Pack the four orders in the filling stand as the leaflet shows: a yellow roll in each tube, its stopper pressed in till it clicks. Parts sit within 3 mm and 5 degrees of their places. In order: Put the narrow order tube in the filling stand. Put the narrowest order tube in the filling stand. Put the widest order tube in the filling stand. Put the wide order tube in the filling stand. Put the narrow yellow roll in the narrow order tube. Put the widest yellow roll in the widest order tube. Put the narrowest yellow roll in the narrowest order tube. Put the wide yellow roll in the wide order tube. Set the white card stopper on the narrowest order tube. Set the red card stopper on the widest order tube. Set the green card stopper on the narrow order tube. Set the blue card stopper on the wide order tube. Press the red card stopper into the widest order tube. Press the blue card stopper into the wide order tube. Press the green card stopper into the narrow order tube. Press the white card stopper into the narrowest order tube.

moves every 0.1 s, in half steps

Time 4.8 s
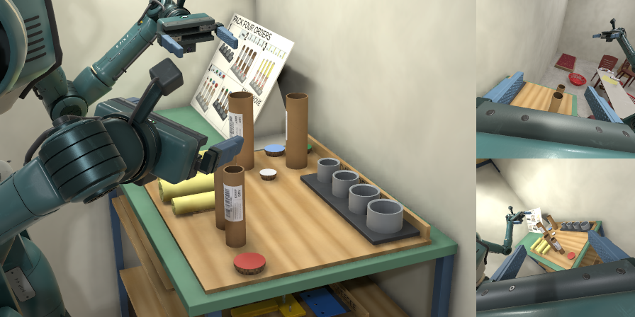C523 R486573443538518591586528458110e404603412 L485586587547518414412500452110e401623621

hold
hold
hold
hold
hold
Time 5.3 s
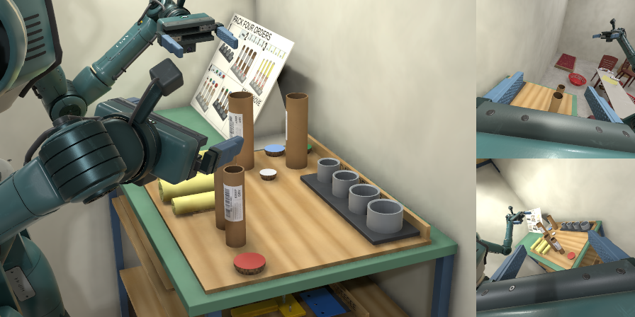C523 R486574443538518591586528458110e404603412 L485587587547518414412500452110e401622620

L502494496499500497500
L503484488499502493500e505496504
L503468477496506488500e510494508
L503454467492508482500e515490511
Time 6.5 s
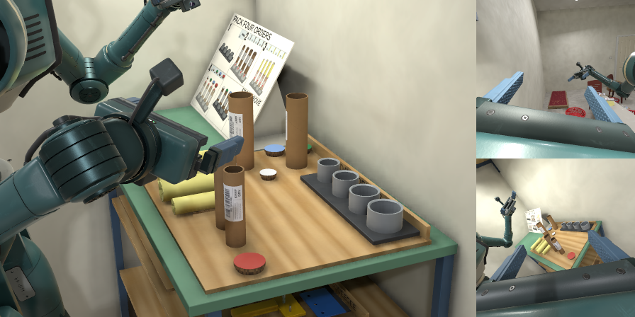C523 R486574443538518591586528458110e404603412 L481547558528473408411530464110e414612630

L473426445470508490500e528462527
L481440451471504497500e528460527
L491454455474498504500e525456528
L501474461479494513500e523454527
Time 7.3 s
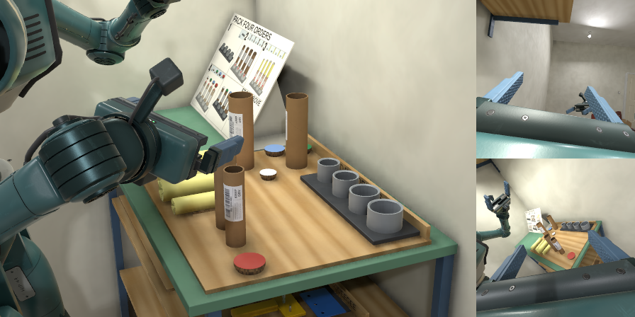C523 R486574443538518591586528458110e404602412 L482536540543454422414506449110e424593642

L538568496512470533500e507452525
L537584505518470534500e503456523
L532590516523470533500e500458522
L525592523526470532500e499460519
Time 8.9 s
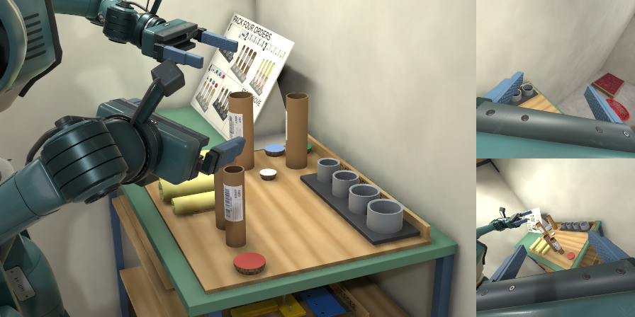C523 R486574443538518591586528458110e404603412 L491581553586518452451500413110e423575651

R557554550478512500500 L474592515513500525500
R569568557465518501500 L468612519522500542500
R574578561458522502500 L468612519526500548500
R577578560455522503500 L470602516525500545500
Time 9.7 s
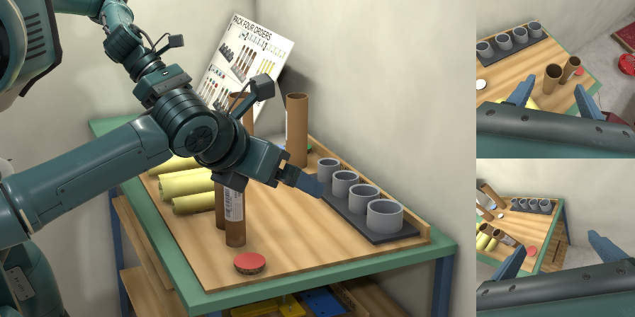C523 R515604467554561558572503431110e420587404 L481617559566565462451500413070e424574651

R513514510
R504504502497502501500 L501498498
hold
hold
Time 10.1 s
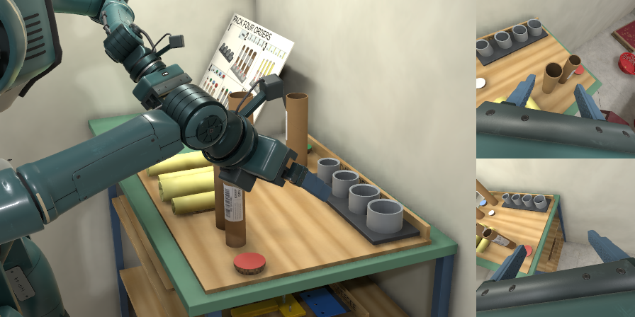C523 R516606469554564554571500429110e423585403 L480617558565566463451500413070e424574651

L515520495499498497500
L529538488
L536546482
L538546481
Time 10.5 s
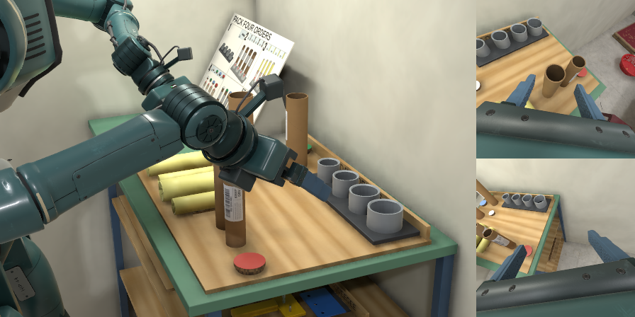C523 R516606469554564554571500429110e423585403 L486624556566565463451500413070e427578648

L538544481
L538538481
L531530483
L522524488
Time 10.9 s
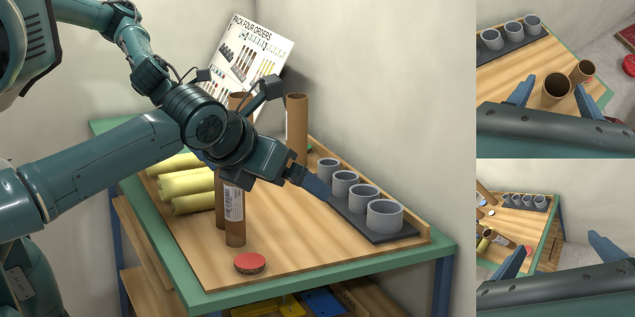C523 R516606469554564554571500429110e422585403 L493632553566565463451500413070e432583642

L511512494
hold
hold
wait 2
L500500500500500500468
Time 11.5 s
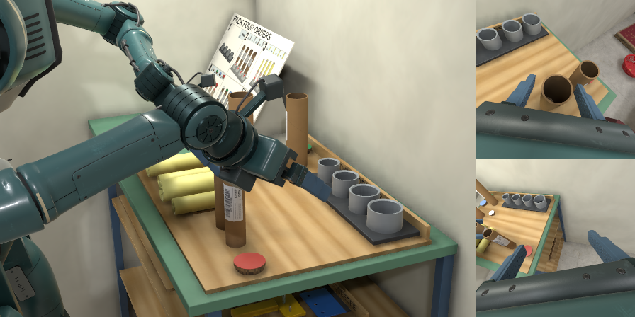C523 R516606469554564554571500429110e422585403 L495634551566565463451500413070e433584641

hold
hold
hold
hold
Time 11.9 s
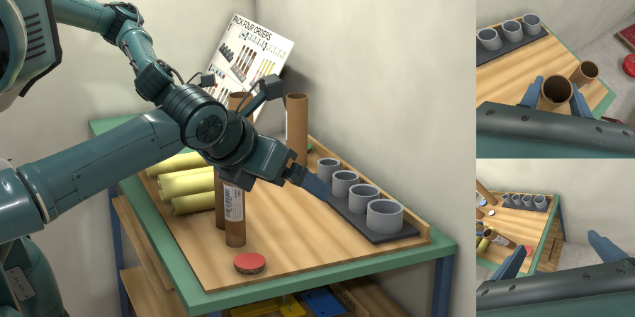C523 R516606469554564554571500429110e422585403 L495634551566565463451500413043e433584641

hold
hold
hold
L506472502500498500500
L514444508500492500500
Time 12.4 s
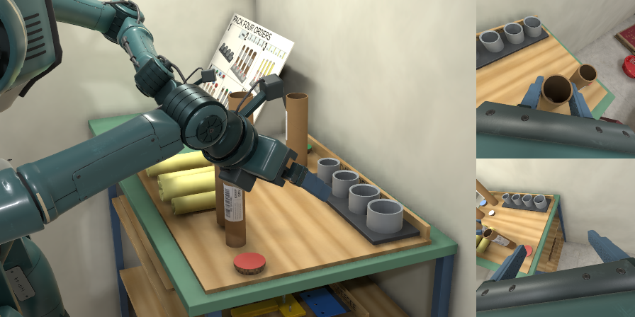C523 R516606469554564554571500429110e422585403 L495632552566565463452500412043e433582641

L538432522500480500500
L567432537500468500500
L591446547500464500500
L605462550499466497500
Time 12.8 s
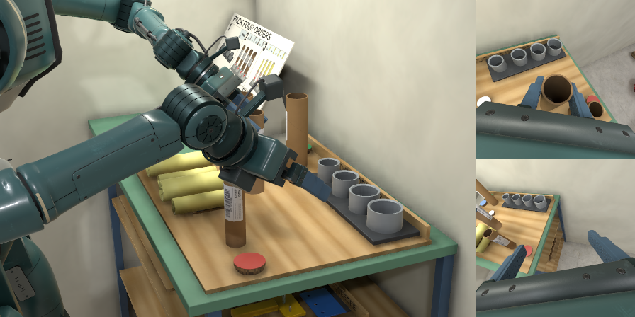C523 R516606469554564554571500429110e422585403 L512618560573565480474500403043e439576639

L612476553499470497500
L612486553500474500500
L614492554500476500500
L613498551500478500500
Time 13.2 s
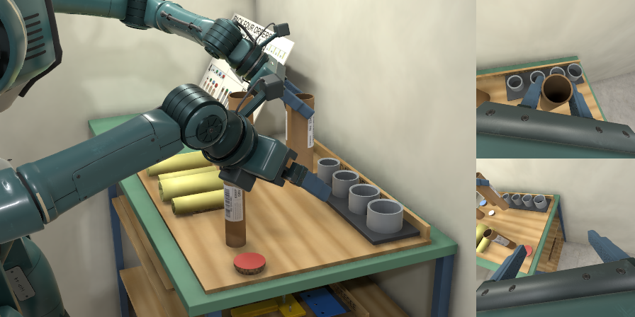C523 R516606469554564554571500429110e422585403 L537615572576565495494499400043e446573633

L606506548501480498500
L596510544501482498500
L574510535500484500500
L549508523500488500500
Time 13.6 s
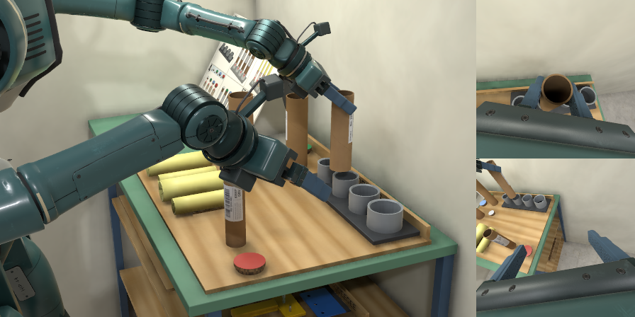C523 R517606469554564554571500429110e423585403 L554617580575565504506499400043e453572623

L522504509501494498500
hold
L500502500
hold
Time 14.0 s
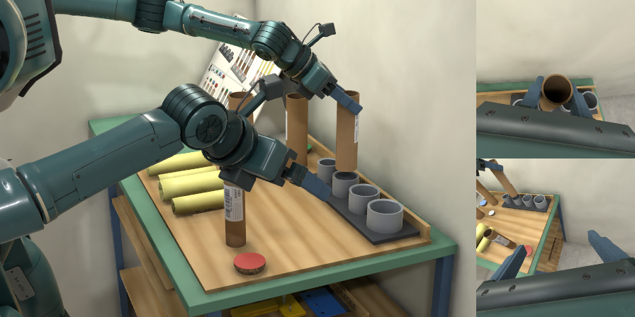C523 R516606469554564554571500429110e423585403 L557617581576565506508500400043e454573621

L500502500
L500512500
L499522502502502501500
L500524500
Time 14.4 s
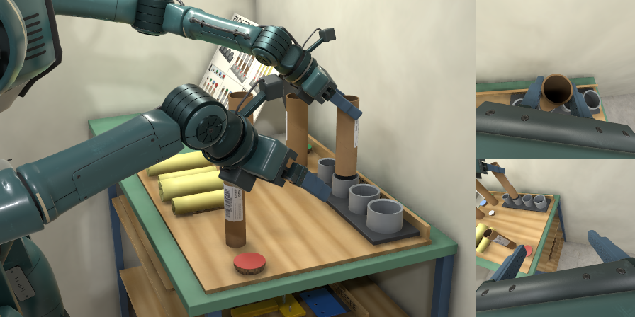C523 R516606469554564554571500429110e422585403 L557620582576565506508501400043e454574620

L501524498
L498532499
L500540500
L500540500
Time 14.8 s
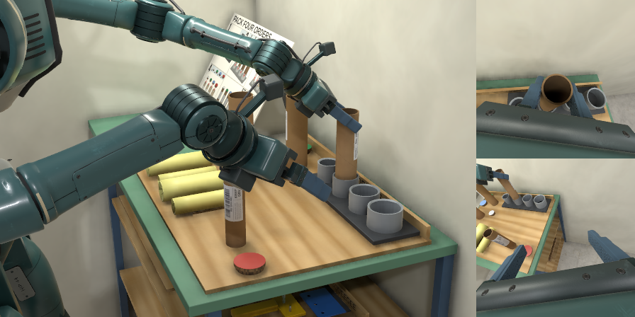C523 R516606469554564554571500429110e422585403 L557628581576565506507500400043e453577619

L500536500
L500520500
L500508500
hold
hold
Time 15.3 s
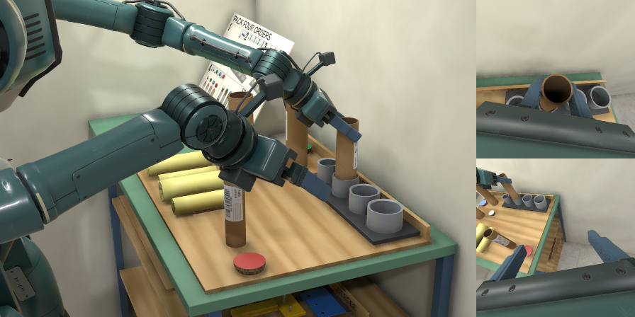C523 R516606469554564554571500429110e423585403 L557632582576565506507501400043e453579617

L498500499500500500514
hold
hold
hold
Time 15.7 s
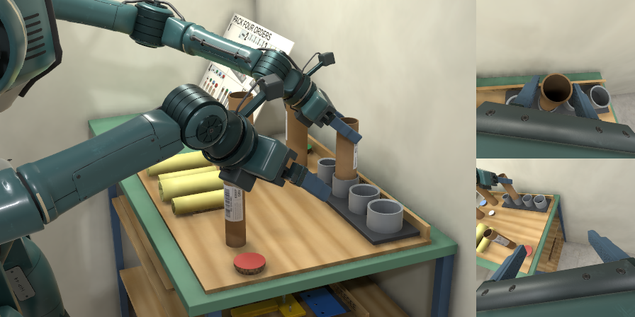C523 R516606469554564554571500429110e422585403 L557632581576565506507501400057e453579617

hold
hold
L475480498500500500507
L447460493500502500500
L421452482500506500500
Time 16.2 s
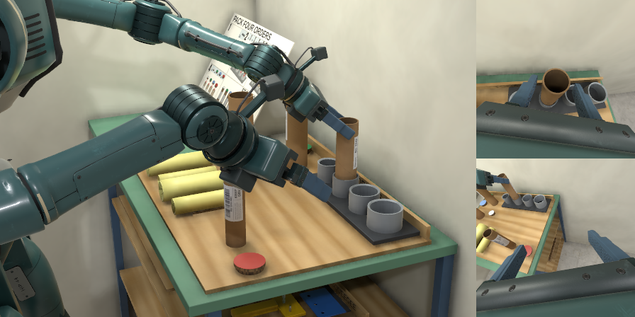C523 R517606469554564554571500429110e423585403 L551627581576565506507501400064e451578623

L403458468500512500500
L391468450500518500500
L385480437500522500500
L384488426499524502500
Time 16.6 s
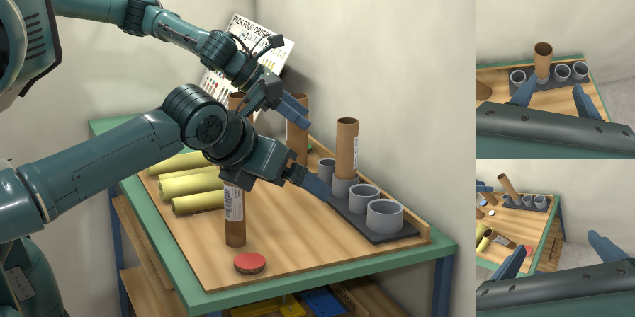C523 R516606469554564554571500429110e422585403 L528620571576565496495500400064e443577634

L384494419499524502500
L388502416499522502500
L391510413500522500500
L396518418500520500500
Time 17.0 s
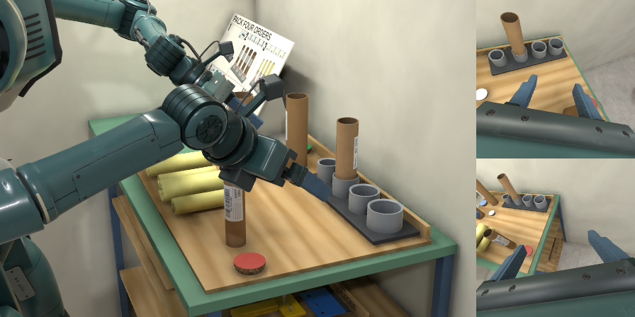C523 R516606469554564554571500429110e423585403 L504620553574565483478500403064e442580634

L402522424500518500500e512526470
L424522442499512502500e512524470
L449518461499508502500e506524476
L475510481
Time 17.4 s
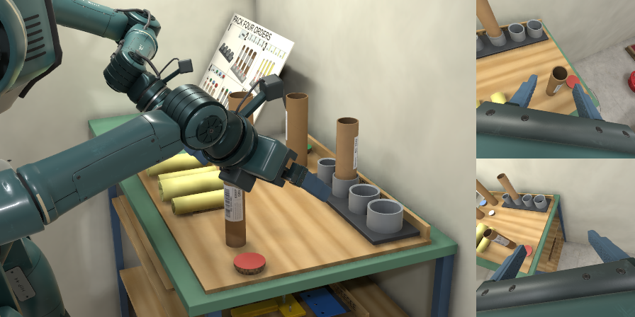C523 R516606469554564554571500429110e423585403 L487624540572565476468500405064e444586628

hold
hold
hold
L518520492
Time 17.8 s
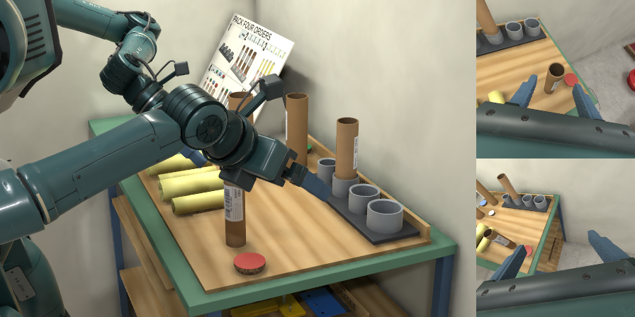C523 R516606469554564554571500429110e423585403 L487625539572565475468500405064e444587628

L538538486501500498500
L547544481
L546542482
L538536486
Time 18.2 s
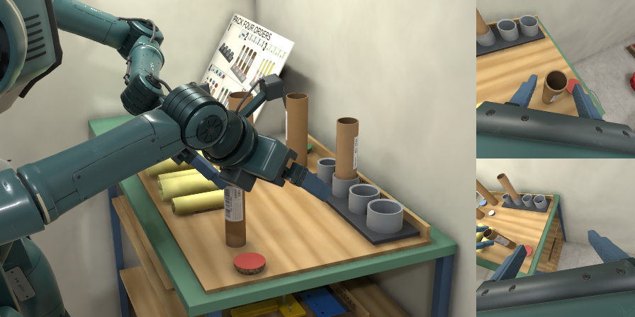C523 R516606469554564554571500429110e423585403 L497634535572565476468500405064e445589623

L530526491
L516514494
L505504498
L500500500
hold
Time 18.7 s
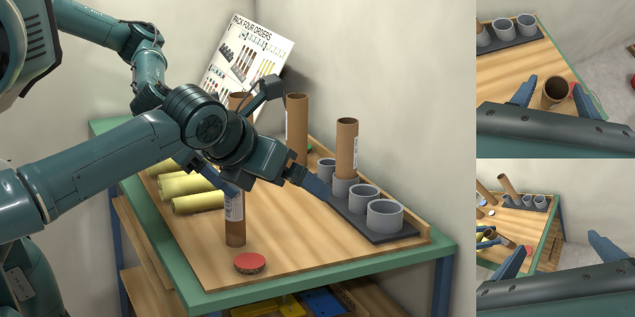C523 R516606469554564554571500429110e423585403 L499637534572565476468500405064e446591621

L500500500500500500468
hold
hold
hold
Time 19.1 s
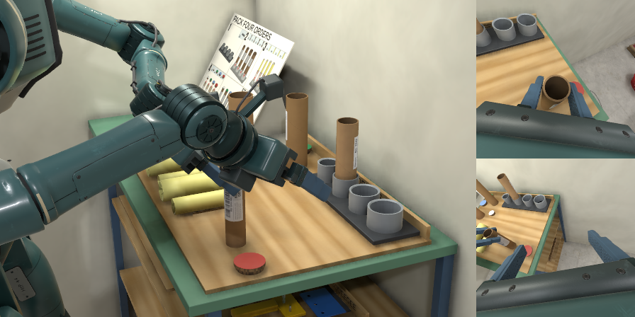C523 R516606469554564554571500429110e423585403 L499637534572565476468500405038e446591621

hold
hold
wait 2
L502472505
L509442515500496500500
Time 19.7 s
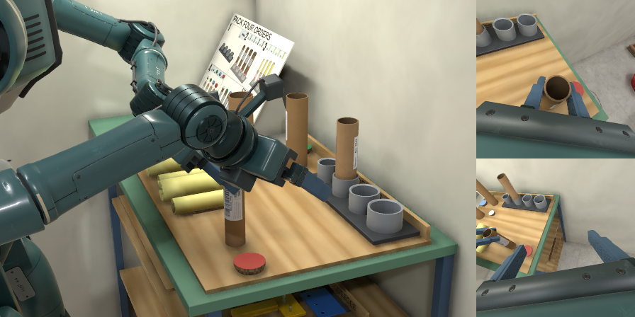C523 R516606469554564554571500429110e423585403 L499637534572565476468500405037e446590621

L525430539500486500500
L543432563500480500500
L557446582500478500500
L567460595500480500500
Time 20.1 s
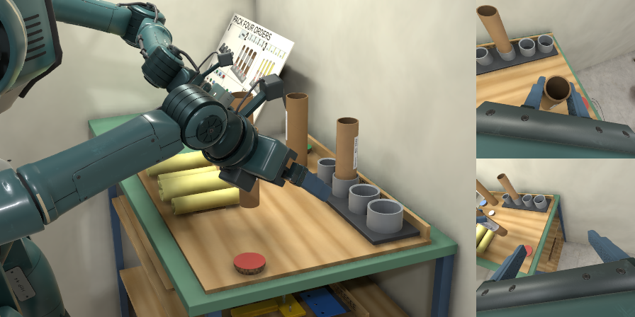C523 R516606469554564554571500429110e423585403 L508621547575565485480500402037e447581628

L571476601500484500500
L572488602500486500500
L574496602500488500500
L576502599500488500500
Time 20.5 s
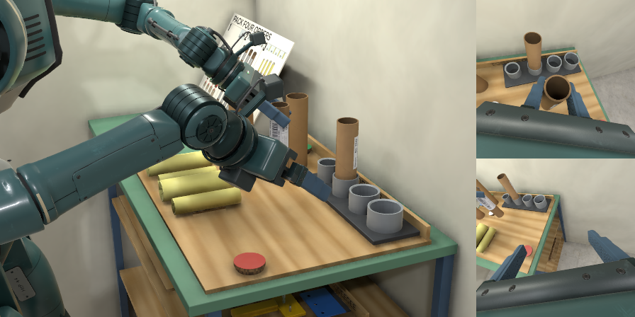C523 R516606469554564554571500429110e423585403 L524618569576565493491500400037e442575636

L577504597501488498500
L577508595501486498500
L577510586500486500500
L572510576500486500500
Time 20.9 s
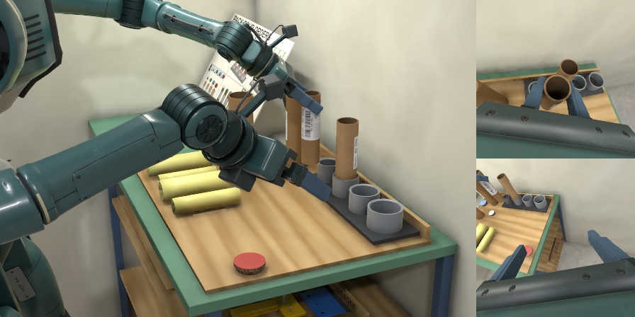C523 R516606469554564554571500429110e423585403 L541620590576565501501500400037e442573637

L555506555500488500500
L537504537500490500500
L517502516
L505502504
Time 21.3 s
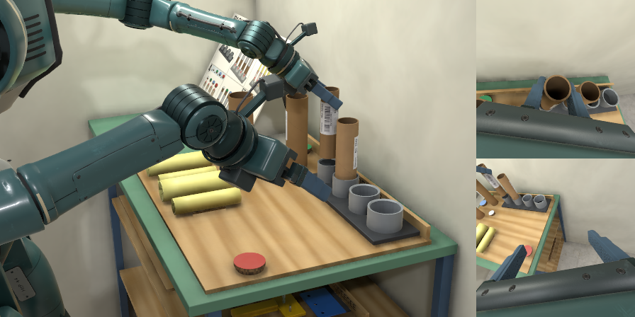C523 R516606469554564554571500429110e423585403 L550621599576565506508500400037e445573634

hold
hold
hold
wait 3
L498512499
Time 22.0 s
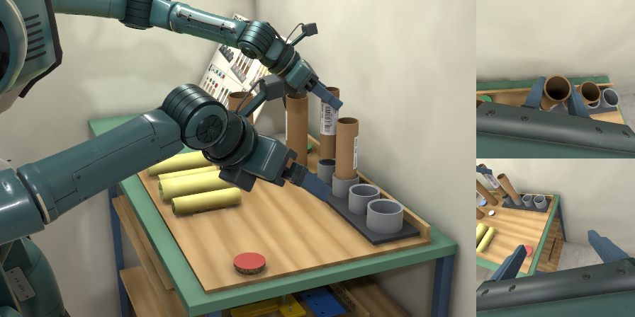C523 R516606469554564554571500429110e423585403 L550621599576565506508500400037e445573634

L497522501502502501500
L499524502
L500522500
L500530500
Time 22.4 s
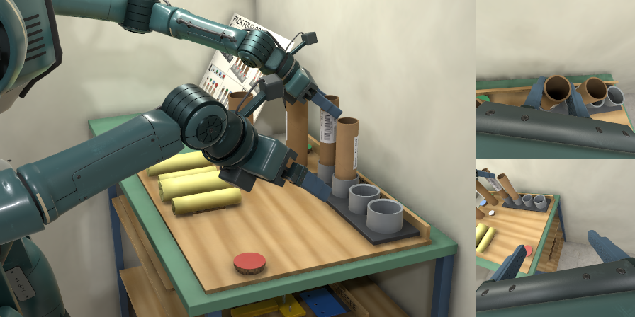C523 R516606469554564554571500429110e423585403 L550626600576565506507501400037e445575633

L498540499
L500540500
L500536500
L500520500
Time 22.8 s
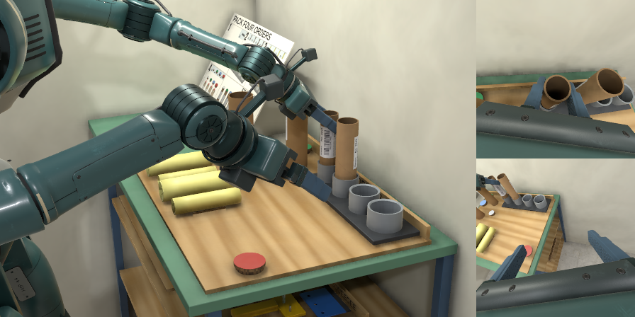C523 R516606469554564554571500429110e423585403 L550634600576565506507501400037e445579631

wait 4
L499502502
hold
hold
hold
L499502502500500500514
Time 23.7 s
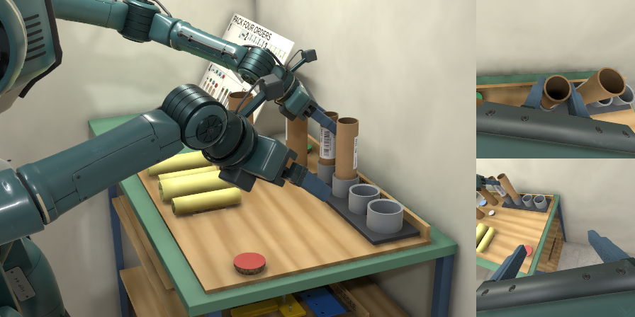C523 R516606469554564554571500429110e423585403 L550635600576565506507500400037e444579631

hold
L500500500
hold
hold
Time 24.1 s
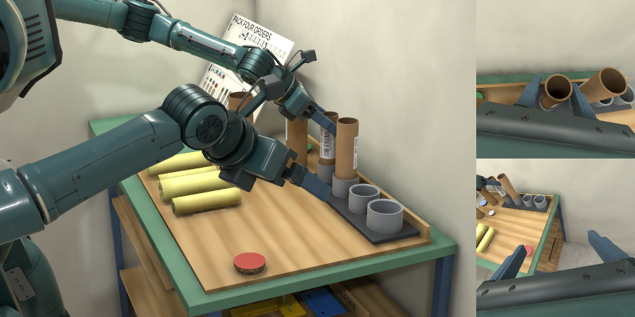C523 R516606469554564554571500429110e423585403 L549635600576565506507500400051e444580632

hold
hold
hold
L479482498
L458466498
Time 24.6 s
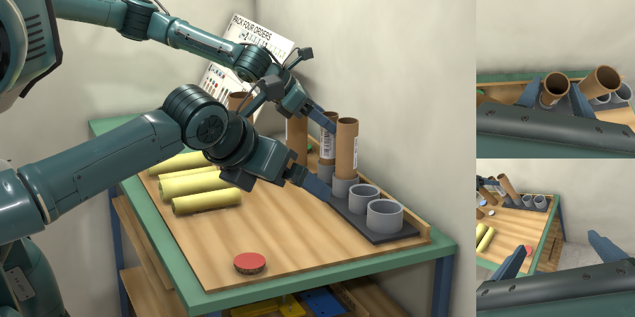C523 R517606469554564554571500429110e423585403 L546632599576565506507500400051e443579633

L441458506501496498500
L428458511501494498500
L414460518501492498500
L400458528499488497500
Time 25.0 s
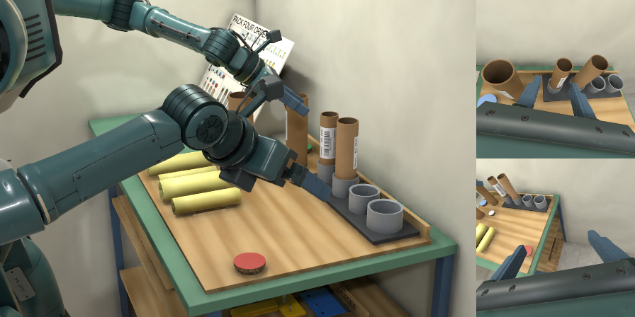C523 R517606469554564554571500429110e423585403 L530623602577564510512501401051e434576644

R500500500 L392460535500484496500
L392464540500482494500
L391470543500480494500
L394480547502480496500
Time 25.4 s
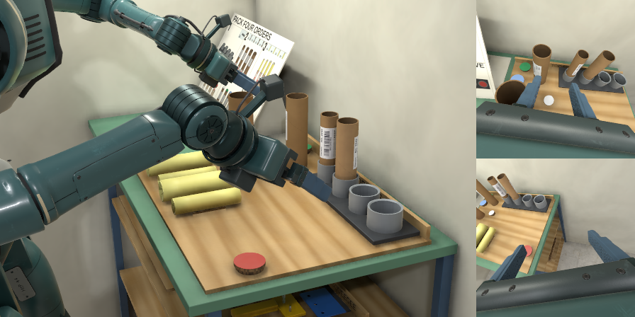C523 R517606469554564554571500429110e423585403 L506615611577560521526500403051e417573655

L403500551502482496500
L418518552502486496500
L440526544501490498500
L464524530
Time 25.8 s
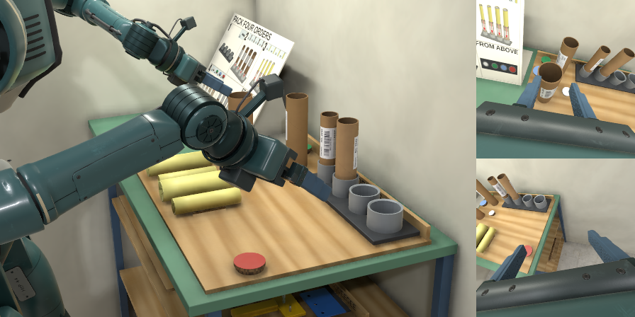C523 R516606469554564554571500429110e423585403 L490618621576558528534500406051e401570660

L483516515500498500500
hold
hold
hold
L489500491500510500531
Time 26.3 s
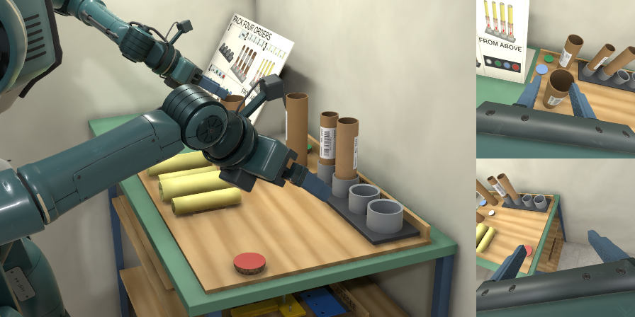C523 R517606469554564554571500429110e423585403 L489620622576558528535500406051e399569661

L476500484500518500500
L476502484500518500500
L484502487500516500500
L490500492500510500500
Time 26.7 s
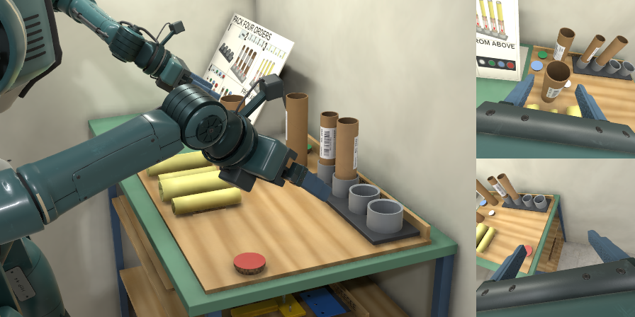C523 R517606469554564554571500429110e423585403 L484620619579558518523500403078e393567662

hold
hold
hold
L523516503499500502500
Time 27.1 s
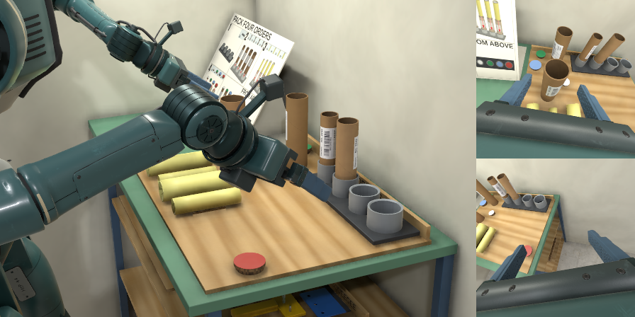C523 R517606469554564554571500429110e423585403 L484620618580558517521500402082e392566662

L544532508
L553538509e541520491
L550538510e541516491
R500500500 L542530509e532514492
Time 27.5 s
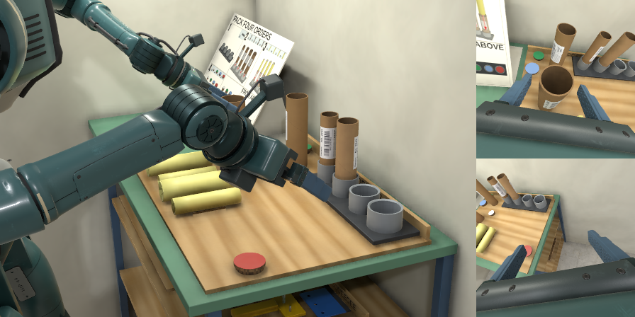C523 R517606469554564554571500429110e423585403 L495628620579559517521500402082e400570660

L532522507e523514492
L516512502
L504504500
hold
hold
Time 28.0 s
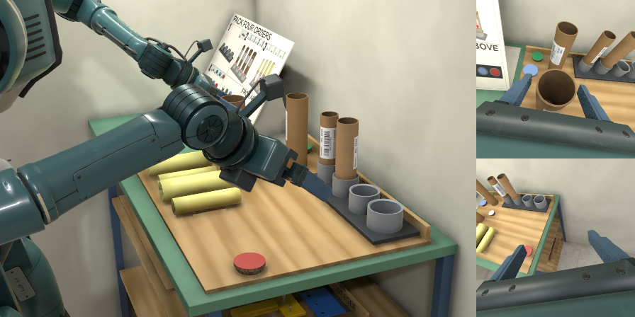C523 R517606469554564554571500429110e423585403 L498631621579559517521500402082e403572659

hold
L500500500500500500468
hold
hold
hold
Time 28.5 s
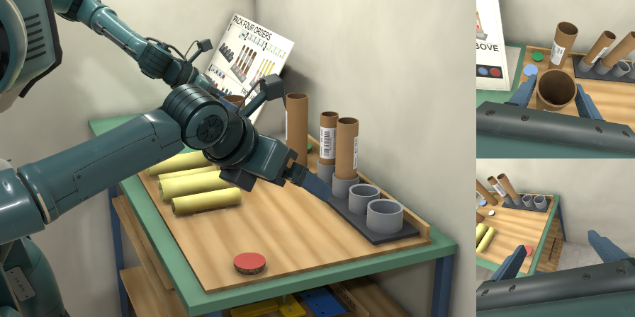C523 R517606469554564554571500429110e423585403 L498631621579559517521500402061e403572659

hold
hold
hold
hold
L504470495500502500500
